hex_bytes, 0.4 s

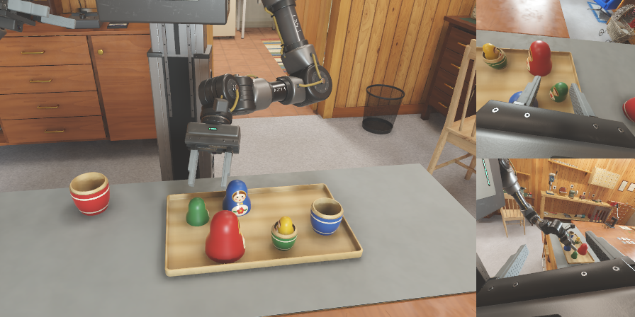R -381 183 837, 98 17 -9, -1 -40 -92, 110. L -54 453 625, -9 60 -80, -99 0 11, 56. Camera 1292, 1 54 84, 100 -2 0

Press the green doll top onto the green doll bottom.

8008008008008008000007AE8D48037E98028137DA
